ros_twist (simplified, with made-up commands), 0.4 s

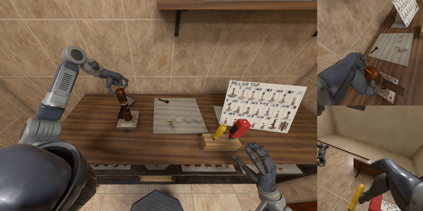R 377 -236 175, 70 71 7, -12 2 99, 96, tips 15 -12 123, 21 106 124, 4 106 125, -13 107 122, -28 104 102. L 494 373 264, -10 -20 -98, -91 41 1, 31, tips 16 -16 107, 16 -78 107, 6 -45 63, -10 -43 56, -22 -42 51. Base. Head 18 44. Camera 111 27 612, 68 22 -70, 31 -95 0

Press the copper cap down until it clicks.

right_twist: {linear: {x: 0.000, y: 0.000, z: 0.000}, angular: {x: 0.00, y: 0.00, z: 0.00}}
right_gripper: {position: 0.096}
right_thumb: {thumb_x: 0.000, thumb_y: 0.000, thumb_z: 0.000}
right_index: {index_x: 0.000, index_y: 0.000, index_z: 0.000}
right_middle: {middle_x: 0.000, middle_y: 0.000, middle_z: 0.000}
right_ring: {ring_x: 0.000, ring_y: 0.000, ring_z: 0.000}
right_little: {little_x: 0.000, little_y: 0.000, little_z: 0.000}
left_twist: {linear: {x: -0.001, y: 0.000, z: 0.015}, angular: {x: 0.00, y: 0.00, z: 0.00}}
left_gripper: {position: 0.031}
left_thumb: {thumb_x: 0.000, thumb_y: 0.000, thumb_z: 0.000}
left_index: {index_x: 0.000, index_y: 0.000, index_z: 0.000}
left_middle: {middle_x: 0.000, middle_y: 0.000, middle_z: 0.015}
left_ring: {ring_x: 0.000, ring_y: 0.004, ring_z: 0.014}
left_little: {little_x: 0.001, little_y: 0.006, little_z: 0.013}
cmd_vel: {linear: {x: 0.000, y: 0.000}, angular: {z: 0.000}}
head: {pan: 0.00, tilt: 0.00}
